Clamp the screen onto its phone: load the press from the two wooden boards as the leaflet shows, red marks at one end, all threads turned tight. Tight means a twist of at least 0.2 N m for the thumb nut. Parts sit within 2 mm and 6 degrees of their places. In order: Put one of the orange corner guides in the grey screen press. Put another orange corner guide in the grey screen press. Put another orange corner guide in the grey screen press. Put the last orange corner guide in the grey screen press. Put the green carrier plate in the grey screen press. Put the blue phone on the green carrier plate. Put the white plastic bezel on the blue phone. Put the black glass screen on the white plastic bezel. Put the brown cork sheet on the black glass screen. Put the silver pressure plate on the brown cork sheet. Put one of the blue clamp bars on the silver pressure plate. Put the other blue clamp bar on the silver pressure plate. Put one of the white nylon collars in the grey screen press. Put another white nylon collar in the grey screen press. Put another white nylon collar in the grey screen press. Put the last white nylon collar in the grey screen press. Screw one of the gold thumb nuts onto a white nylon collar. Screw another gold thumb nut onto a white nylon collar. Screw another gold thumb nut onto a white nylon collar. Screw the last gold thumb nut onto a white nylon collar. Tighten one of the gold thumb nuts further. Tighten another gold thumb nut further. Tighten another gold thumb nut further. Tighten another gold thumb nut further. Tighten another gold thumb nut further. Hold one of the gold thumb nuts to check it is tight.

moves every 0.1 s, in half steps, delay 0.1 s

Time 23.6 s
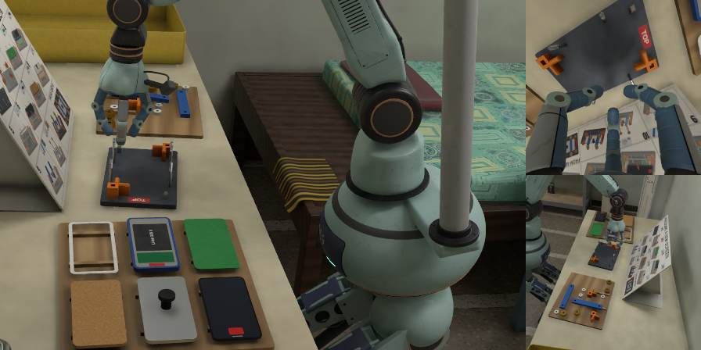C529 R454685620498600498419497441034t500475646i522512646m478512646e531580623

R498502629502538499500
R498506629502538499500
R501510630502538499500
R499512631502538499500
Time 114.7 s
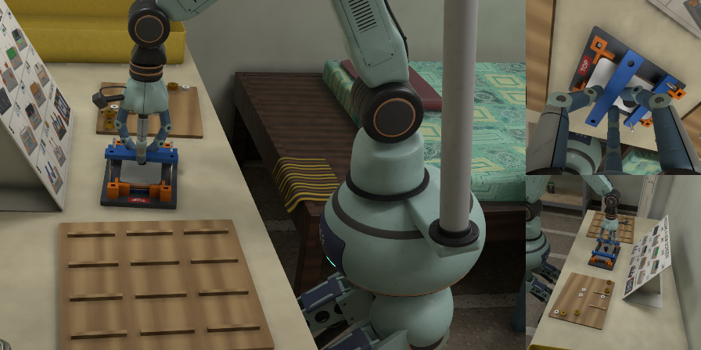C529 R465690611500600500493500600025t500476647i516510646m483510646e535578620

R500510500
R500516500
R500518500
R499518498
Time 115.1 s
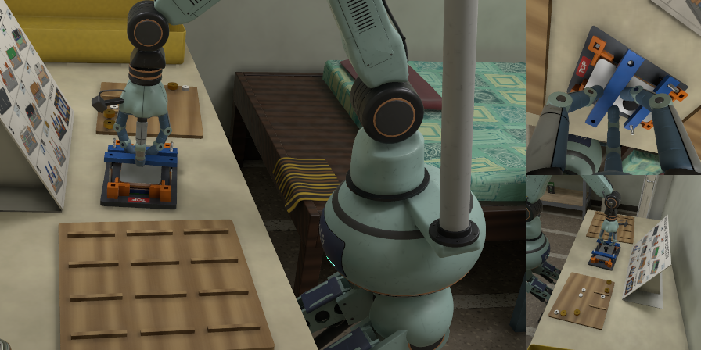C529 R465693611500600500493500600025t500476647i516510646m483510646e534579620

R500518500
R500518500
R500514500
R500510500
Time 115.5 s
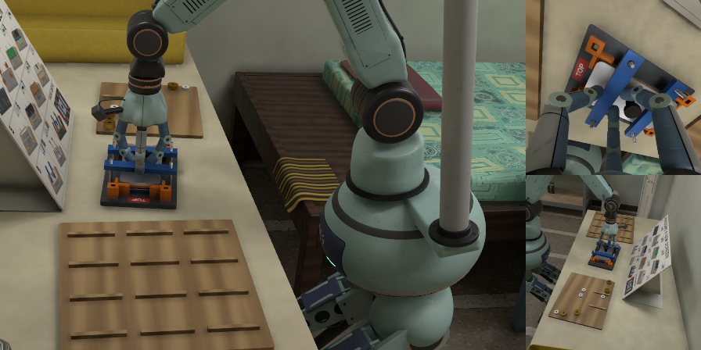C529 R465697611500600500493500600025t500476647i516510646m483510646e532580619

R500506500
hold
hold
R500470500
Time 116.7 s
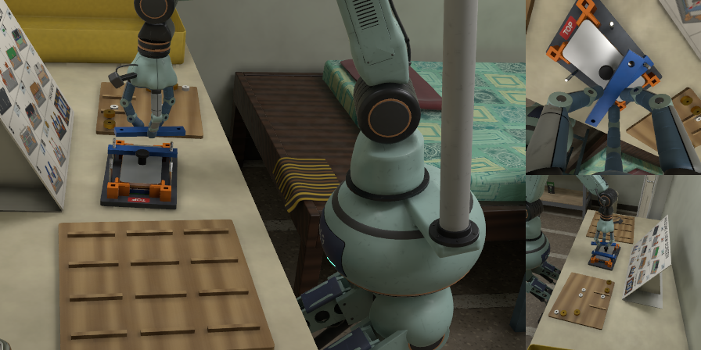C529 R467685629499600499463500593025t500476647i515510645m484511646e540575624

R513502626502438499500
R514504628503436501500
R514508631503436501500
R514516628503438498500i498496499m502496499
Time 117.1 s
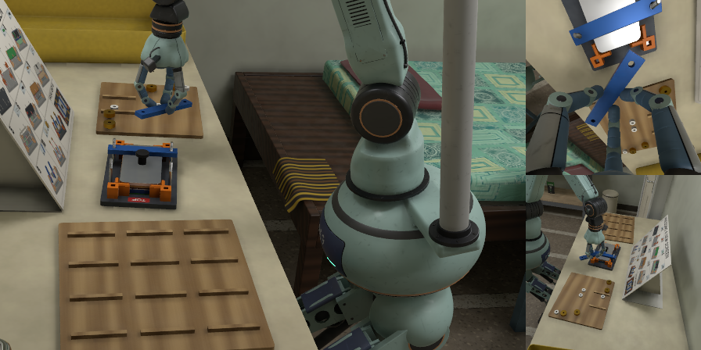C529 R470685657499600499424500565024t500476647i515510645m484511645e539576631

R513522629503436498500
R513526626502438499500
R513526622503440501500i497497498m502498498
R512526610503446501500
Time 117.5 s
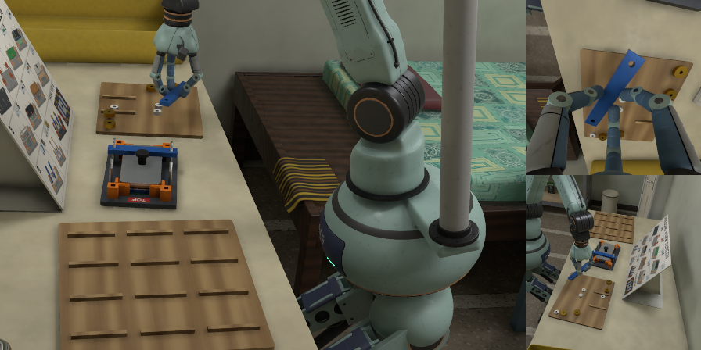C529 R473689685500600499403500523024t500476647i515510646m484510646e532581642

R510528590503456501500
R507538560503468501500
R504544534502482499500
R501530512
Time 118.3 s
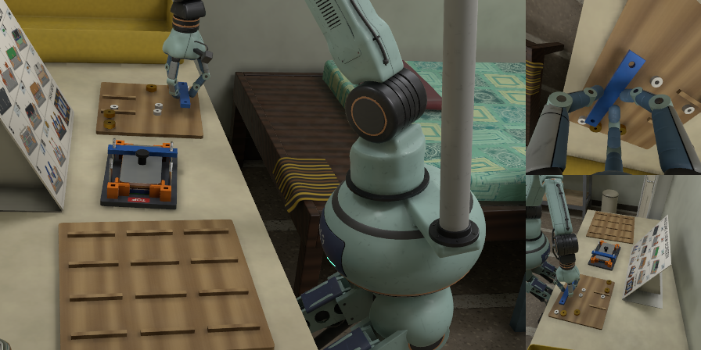C529 R475700706500600499401500487024t500476647i514510645m485510645e526588655

R500518500i499496499m501497500
R498520501
R500520500
R500516500
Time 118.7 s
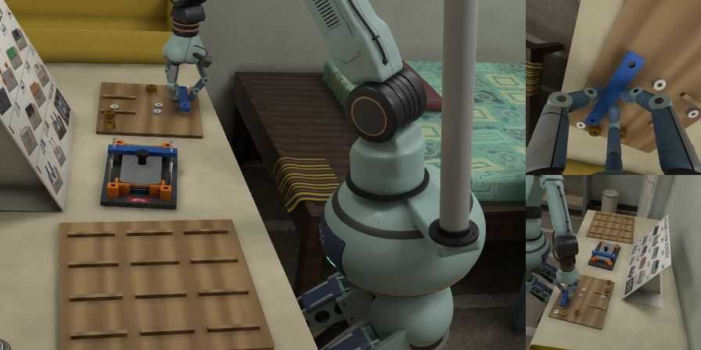C529 R475703707500600500401500487024t500476647i514510645m485510645e524589656

R500510500
hold
hold
hold
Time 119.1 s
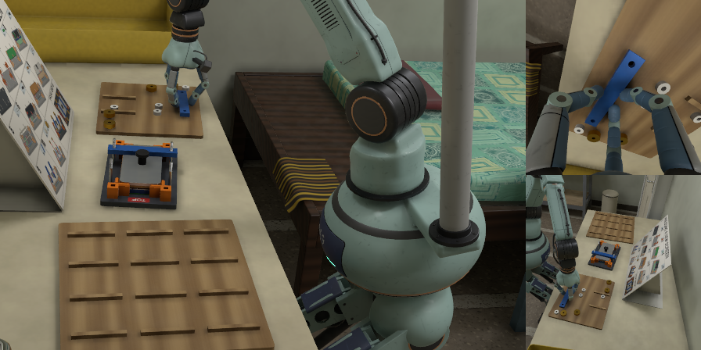C529 R475705707500600500401500487024t500476647i514510645m485510645e524590657

Rt500504498i499497499m500498499
Rt500500499i504500500m496501500
Rt500495500i510504501m490504501
Rt500494500i512505501m489505501
Rm492504501
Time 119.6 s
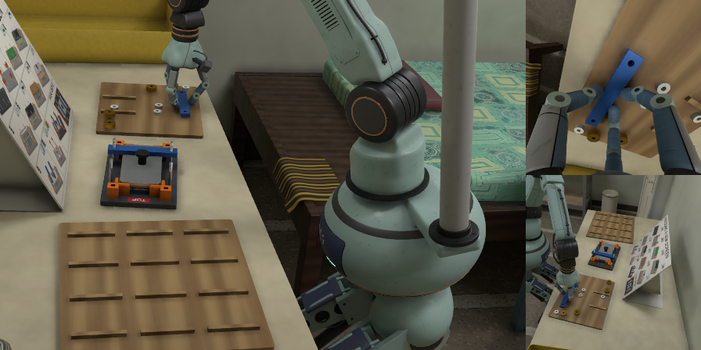C529 R475705707500600500401500487030t500474646i518511646m481512645e524590657

hold
hold
hold
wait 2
R500488500
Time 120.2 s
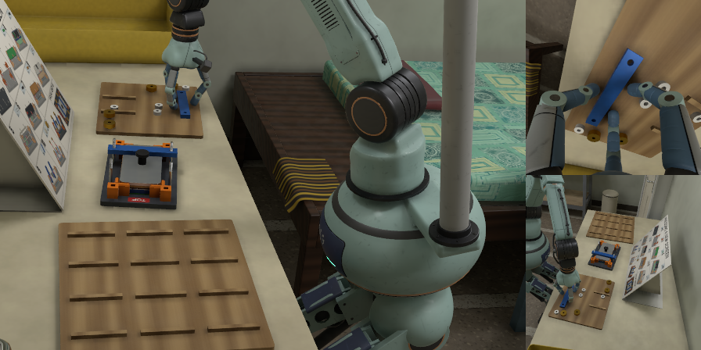C529 R475705707500600500401500487045t500469647i527516646m474516646e524590657

R500470500
R500458500
R500454500500498500500
R499468503
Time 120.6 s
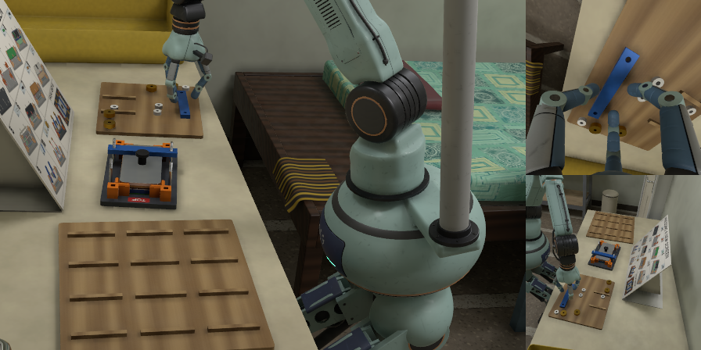C529 R475700706500600500401500487045t500469647i527516646m474516646e526588655

R500494507500496500500
R500510507
R499508503
hold
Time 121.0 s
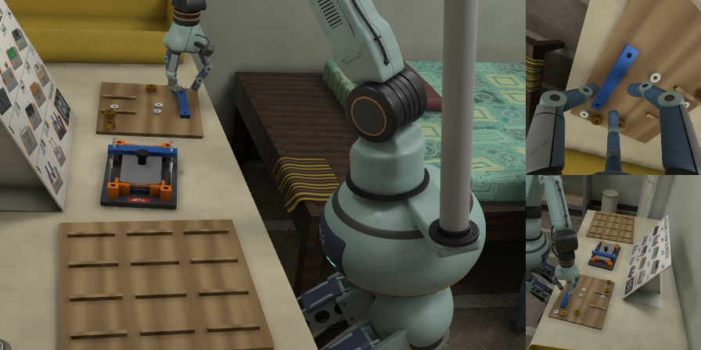C529 R475696708500600500401500485045t500469647i527516646m474516646e526587655

hold
R499512496
R500524493
R501530494
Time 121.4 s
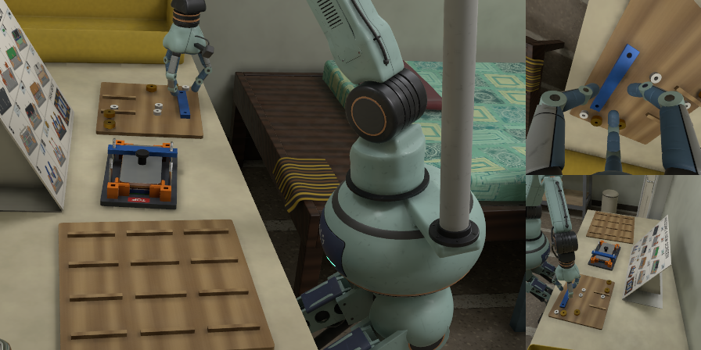C529 R475698707500600500401500485045t500469647i527516646m474516646e526588655

R502530499
R500528500
R500524500
R500514500
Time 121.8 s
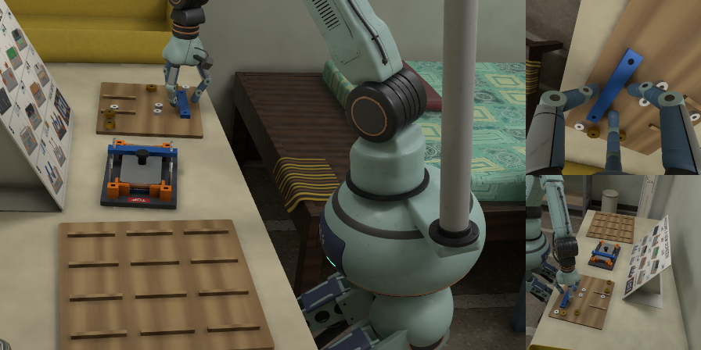C529 R475704707500600500401500485045t500469647i527516646m474516646e524590656

hold
hold
Rt500505500i496498500m503498500
hold
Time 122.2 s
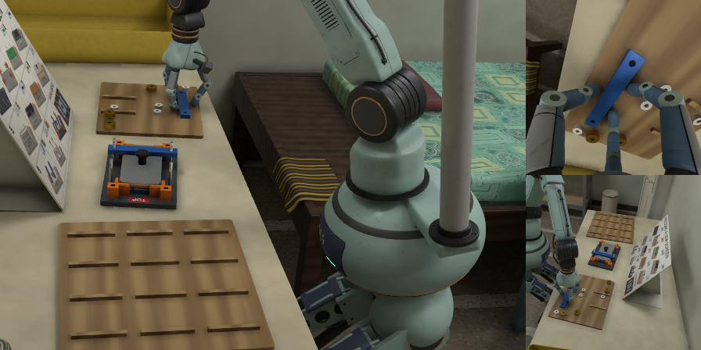C529 R475706707500600500401500485045t500470646i526515646m474516646e523590657

Rt500505500m504498500
Rt500505500i496498500m504498500
Rt500505500i497498500m504498500
Rt500505500i497498500m504498500
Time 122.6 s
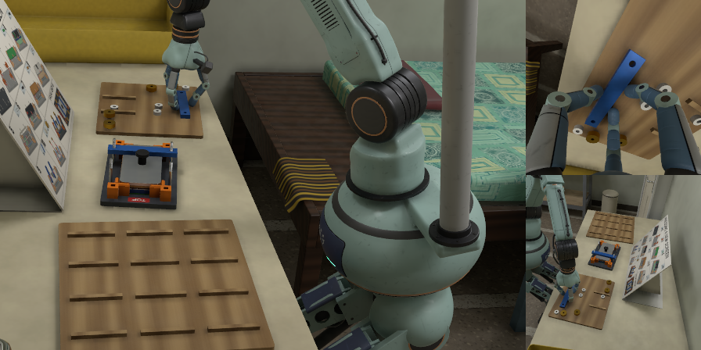C529 R476706707500600500401500485034t500476647i522513646m478513646e523590657

Rt500499500i496497500m504497500
Rt500499500m499500500
Ri496497500
Ri496497500
Ri495497500
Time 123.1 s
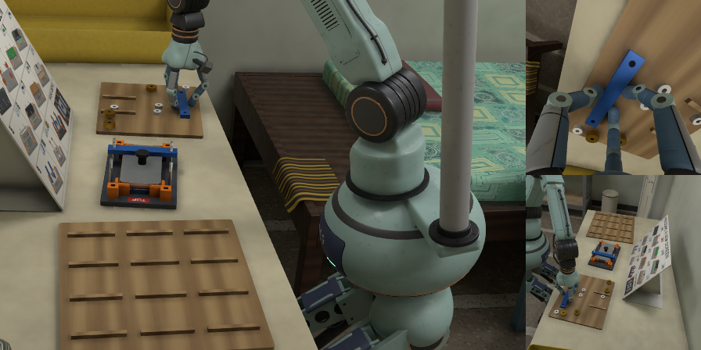C529 R475706706500600500401500485031t500475647i519511647m479512647e523590657

Rt500502499i498499499m501499500
Rt500506498i495497497m505497498
Rt500507498i495496497m506496498
Rt500505498
Ri497495498m502497499
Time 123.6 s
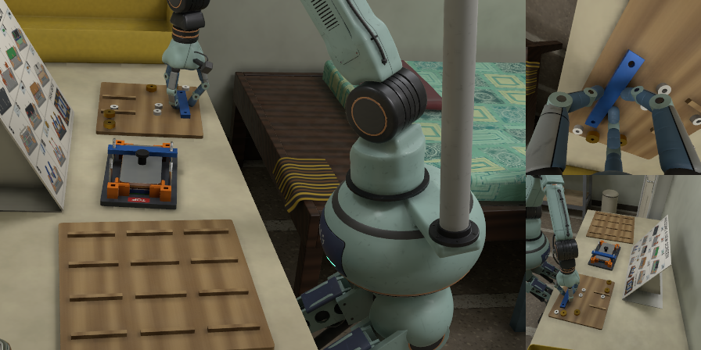C529 R476706707500600500401500485027t500477647i516511646m482512646e523590657

R500486500
R500458500
R499440491500504500500
R496442473500512500500
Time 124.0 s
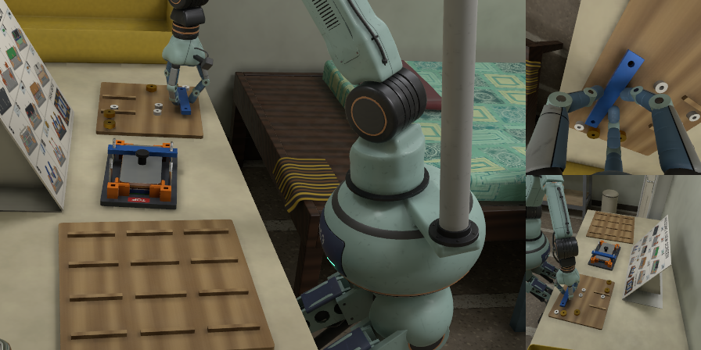C529 R475702707500600500401500485026t500476646i515510646m483511646e525589656

R494454448500526500500i499495499
R492466421500540500500
R489472399500548500500
R487474385500554500500
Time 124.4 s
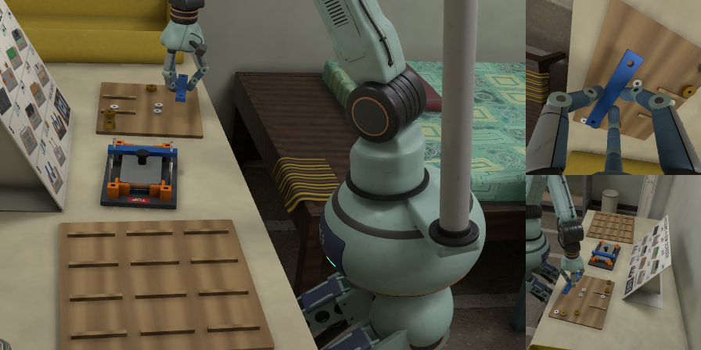C529 R474691696500600500400500504026t500476647i516510646m483511645e530583647

R487478381497558499500t500506498m500497499
R486482376497562499500
R486486376498562501500
R487490374498562501500
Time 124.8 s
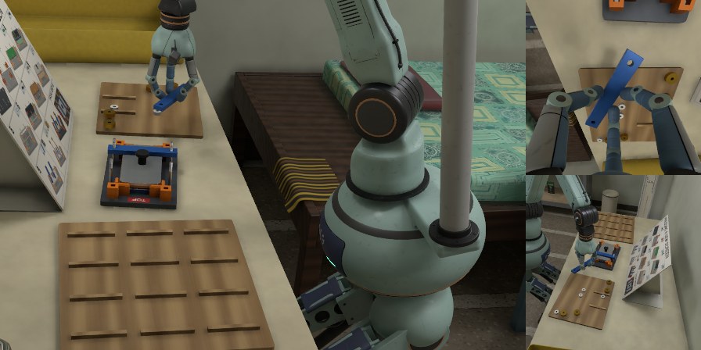C529 R471687670500600501411500546026t500476647i516510646m483511645e536577635

R486494376497560499500
R485496378497560499500
R485498378497560502500m499497500
R487500374497562502500
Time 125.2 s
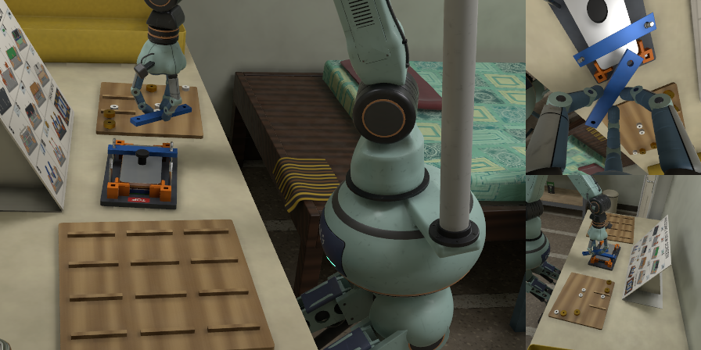C529 R468685643501600501441499581026t500476647i516510646m483511645e540575627

R487502381498558501500
R488504397497550499500
R490514422496538501500
R493528451498524501500
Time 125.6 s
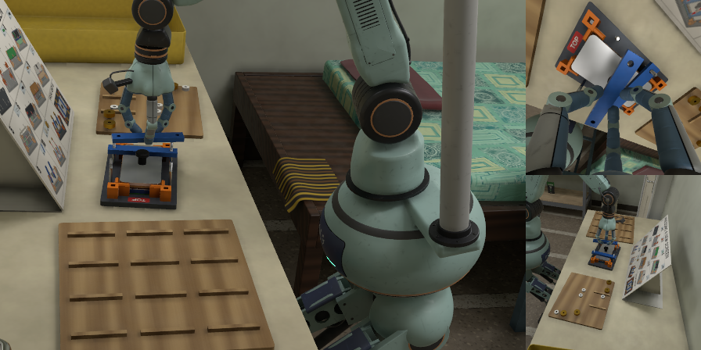C529 R466685617500600501480499598026t500476647i516510646m482510645e539576622

R496528476498512501500
R499514491
hold
hold
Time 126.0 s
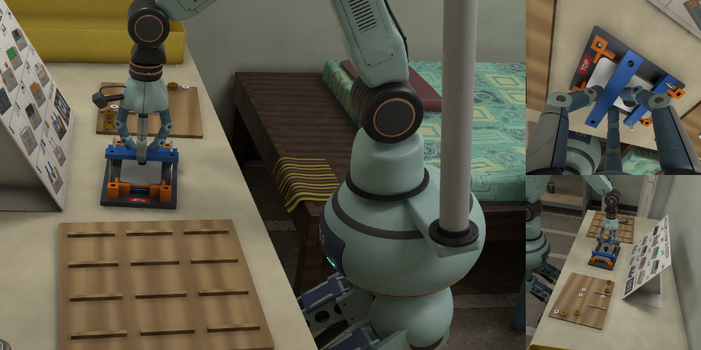C529 R465690610500600500492500600026t500476647i516510646m482510645e536578620

hold
R498502501500502500500
R497504502500504500500
R497504502
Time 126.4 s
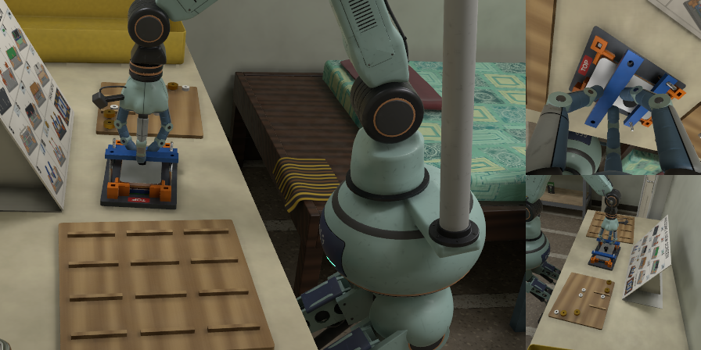C529 R465690611500600500493500600026t500476647i516510646m482510645e536578620

R498506501
R500510500
R502516499
R502518499
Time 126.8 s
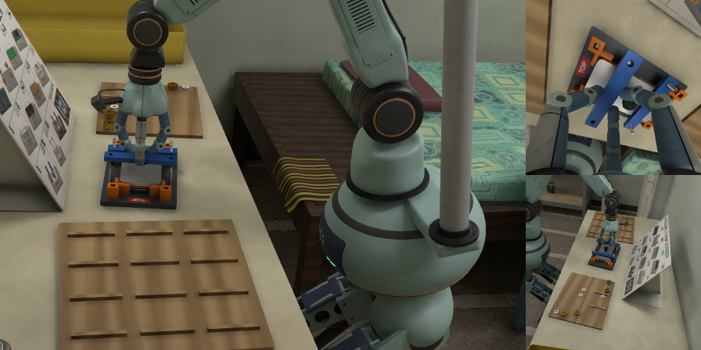C529 R464692611500600500493500600026t500476647i516510646m482510645e534578620

R500518500
R500518500
R500518500
R500514500
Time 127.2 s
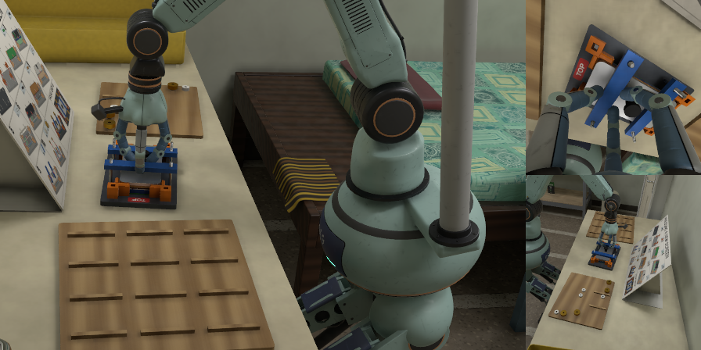C529 R465696611500600500493500600026t500476647i516510646m482510645e532579619

R500510500
R500506500
hold
hold
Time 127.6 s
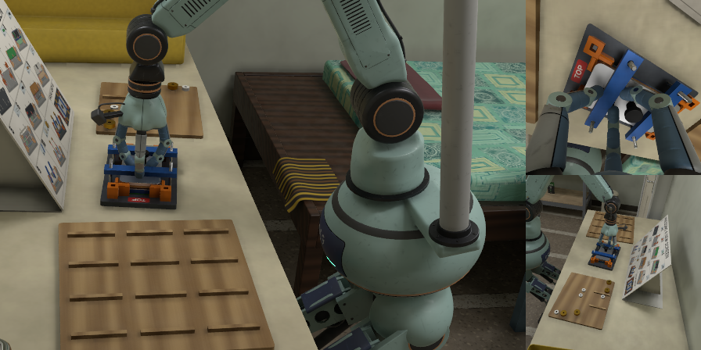C529 R465698611500600500493500600026t500476647i516510646m482510645e531580619

Rt500503499i499498499m500499500
Rt500501500i499500500m501500500
Rt500498500i502501500m498501500
hold
R500484500
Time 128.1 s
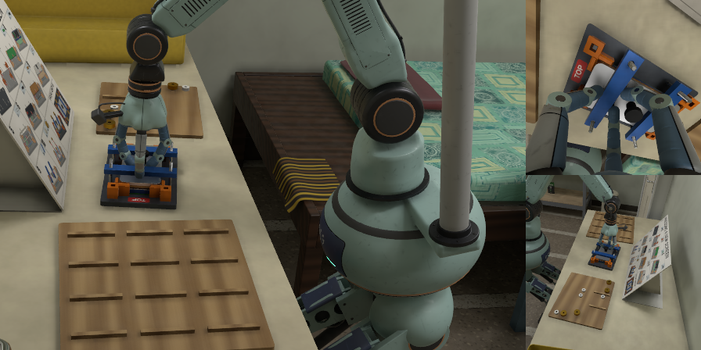C529 R465698611500600500493500600028t500475647i516511646m482512646e531580619

R500458500
R500442507t500501500i503501500
R501444519i504501500m499500501
R500460539
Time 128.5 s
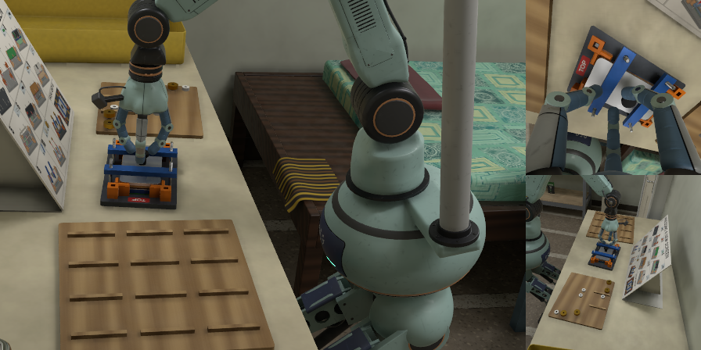C529 R464689612499600500493500600031t500474647i519511646m480512646e535578620

R499480563m499501501
R497492589500498500500
R496498609
R498502618502498499500
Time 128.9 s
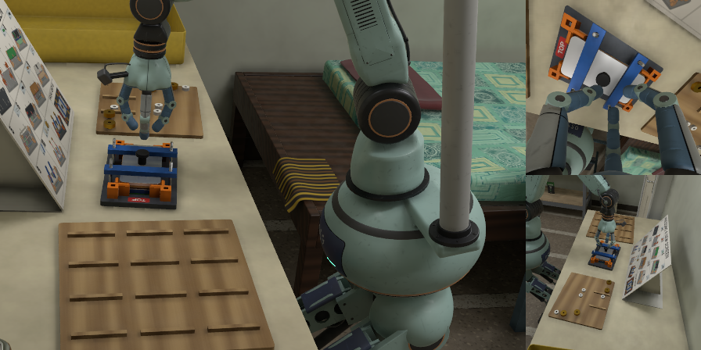C529 R464685628499600499492501600033t500475647i521512646m479512647e538576623

R498504622
R500506621502498499500
R499510624
R498518625503498501500
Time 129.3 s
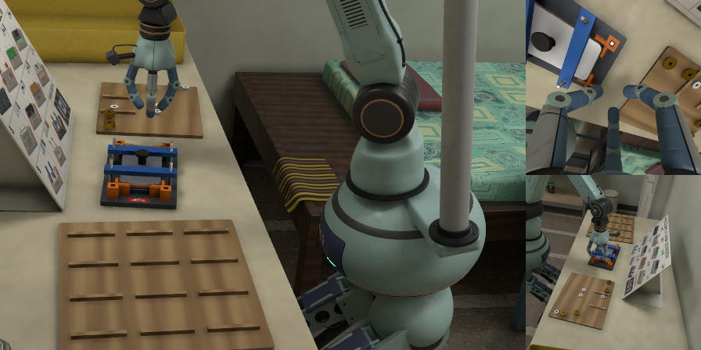C529 R464686654500600499491501600033t500475647i521512646m479512647e535578630

R498524622503496501500
R499526616
R497528613502498499500
R498532593
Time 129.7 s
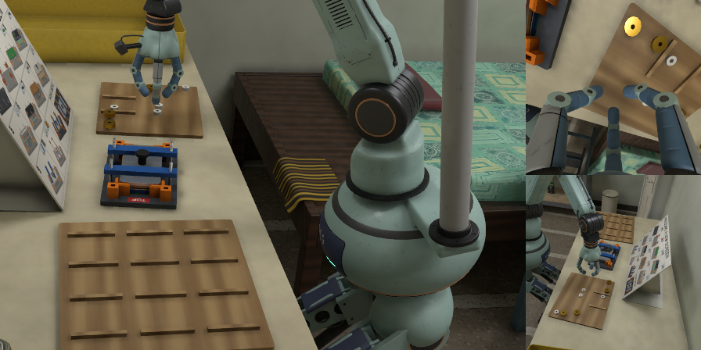C529 R464691680500600499489501599033t500475647i521512646m479512647e528582640

R499534563
R501528533
R500514514
hold
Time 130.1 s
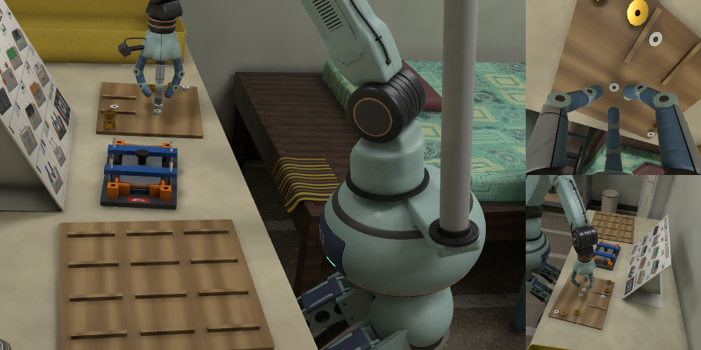C529 R464697693500600499489501599033t500475647i521512646m479512647e523588649

hold
hold
R501512497500498500500
R501524497
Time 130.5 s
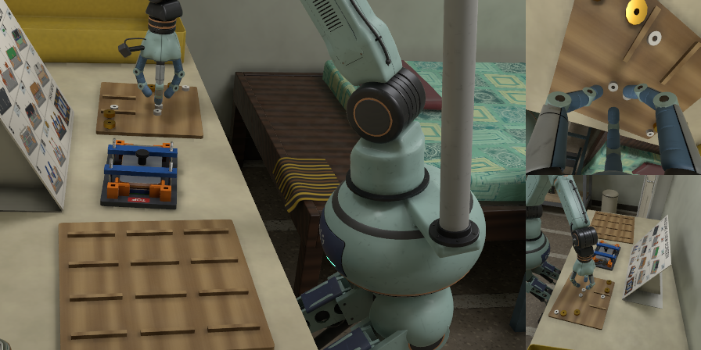C529 R464697693500600500489500599033t500475647i521512646m479512647e523588649

R500530500
R500532500
R500528500
R500524500
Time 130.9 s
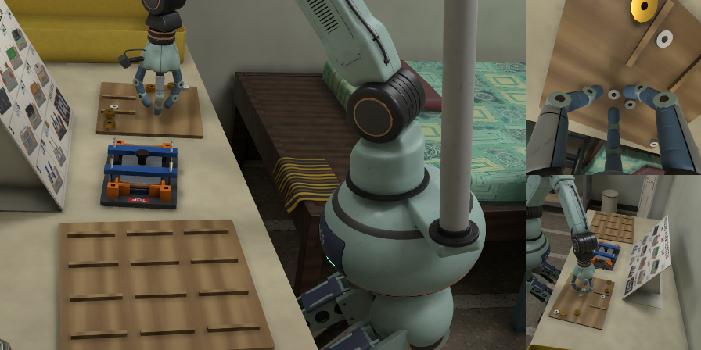C529 R464704693500600500488500599033t500475647i521512646m479512647e520590650

R500514500
hold
Rm499500500
hold
Rt500505500i497498500m504497500
hold
Rt500505500i496498500
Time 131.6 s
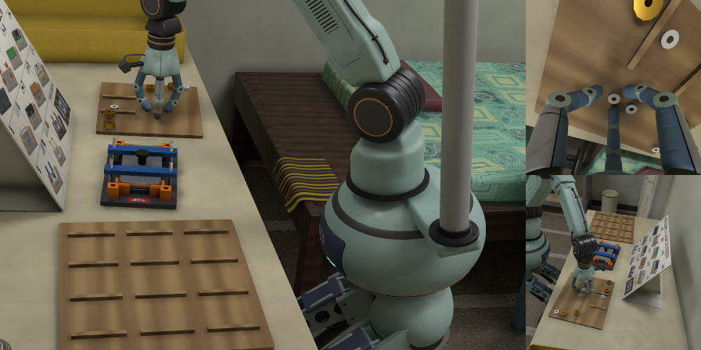C529 R464706692500600500488501599032t500476647i521512646m480512646e519591651

Rt500505500i496498500m504498500
Rt500505500m504498500
Rt500505500i496498500m504498500
Rt500505500i496498500m504498500
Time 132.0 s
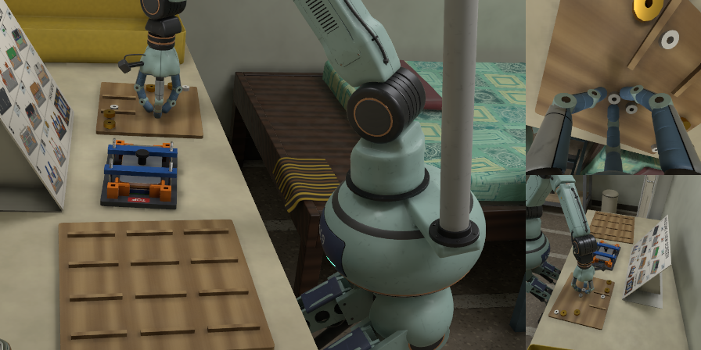C529 R464706692500600499488501599020t500482647i516509646m484509646e519591651

Rt500505500m504498500
Rt500505500m504497500
Rt500502498i497498498m504498498
Rt500502498i496498498
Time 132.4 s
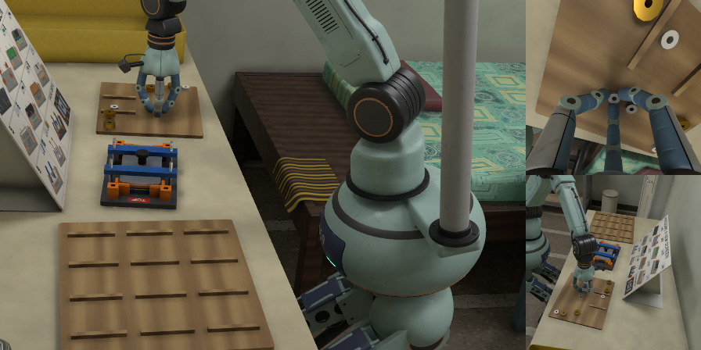C529 R464706692500600500488501599014t500486647i514508647m487508647e519591651

hold
R500498500
R499474498
R499446496
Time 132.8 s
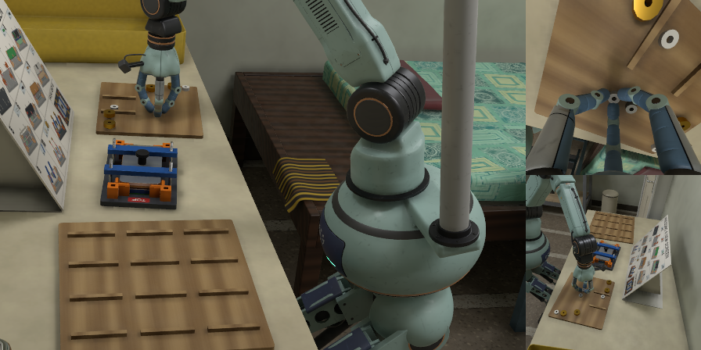C529 R464706693500600500488500599014t500486646i514508646m487507646e519591651

R499438481
R495446460
R489458430
R485468404500500500500
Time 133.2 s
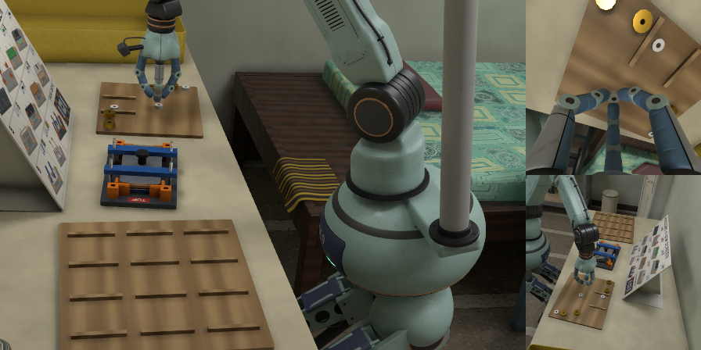C529 R463694688500600500488500599014t500486646i514508646m487507646e524586646

R483474386
R482476377
R482480377
R481486373
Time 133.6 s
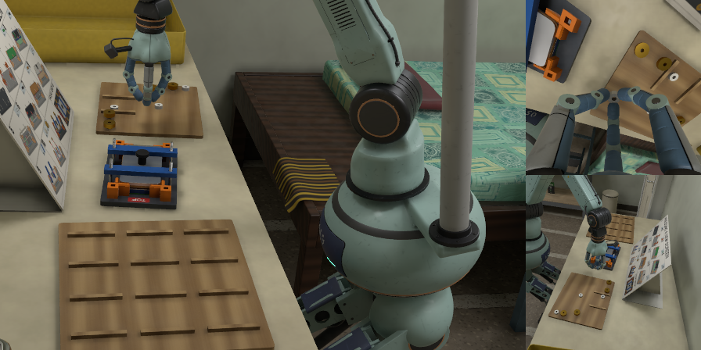C529 R460688665500600501488499599014t500486646i514508646m487507646e529581635

R481492375
R481494373
R481498373
R482500374
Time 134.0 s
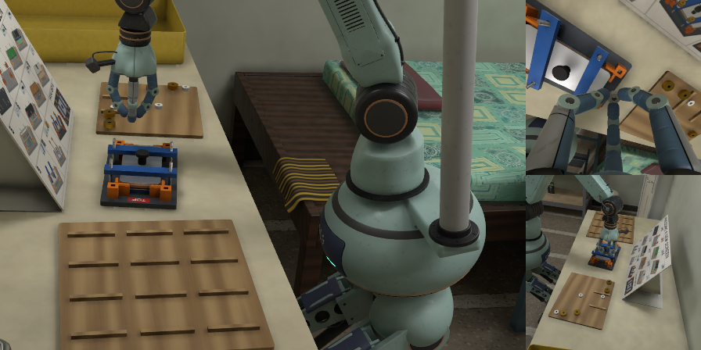C529 R456685637500600501488499599014t500486646i514508646m487507646e531580627

R484502390
R485508404
R491522436
R495532467
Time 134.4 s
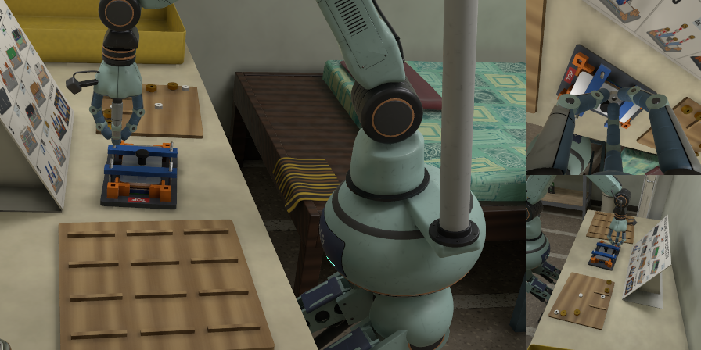C529 R452686612500600501488499599014t500486646i514508646m487507646e528582620

R498524487
hold
R500502500498500501500
hold
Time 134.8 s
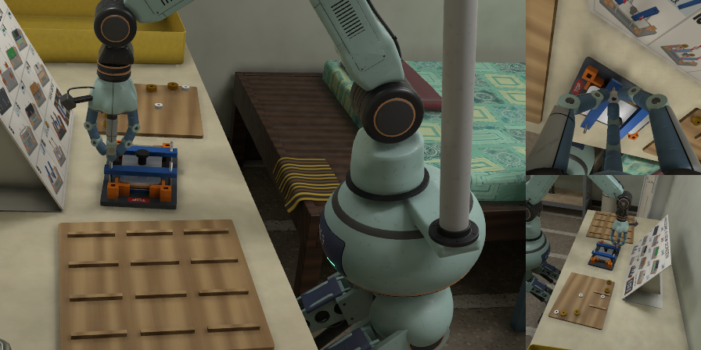C529 R451690608500600500488500599014t500486646i514508646m487507646e525584618

hold
R498508501
R500516500
R500520500
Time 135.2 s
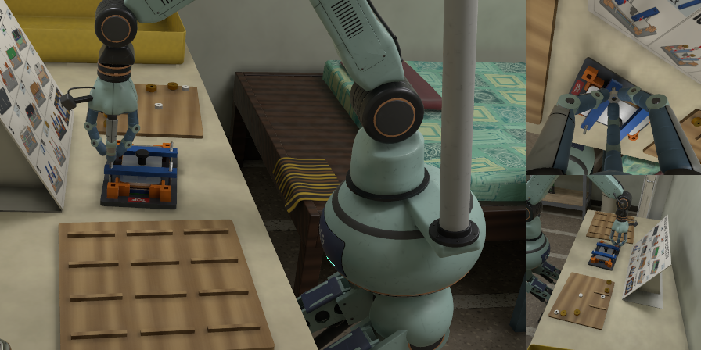C529 R451691608500600500488500599014t500486646i514508646m487507646e525584618

R500518500
R500516500
R500512500
hold
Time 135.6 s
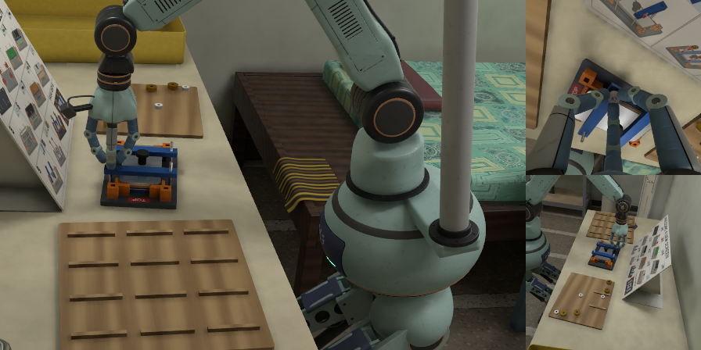C529 R451695608500600500488500599014t500486646i514508646m487507646e523585618

hold
hold
hold
Rt500501500i498498499m502499499
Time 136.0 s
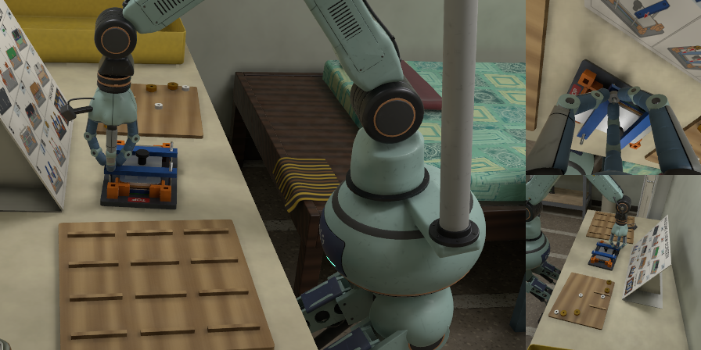C529 R451696608500600500488500599014t500486646i514508646m487507646e523585618

Ri499499500m501500500
Rt500499500i501501500m499501500
Rt500497500i503502500m497502500
Rt500495500i504503500m496502500
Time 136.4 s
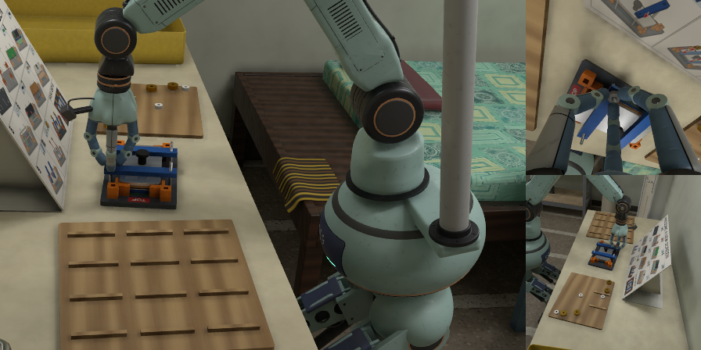C529 R451696608500600500488500599015t500485647i514508647m487508647e523585618

Ri503502500m496502500
Rt500497500
Rm498501500
hold
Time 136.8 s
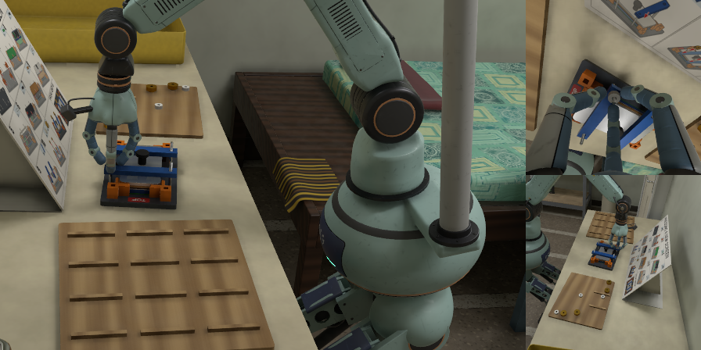C529 R451696608500600500488500599024t500480647i518510647m483510647e523585618

hold
R500494500
R499470503
R500450507
R504450524
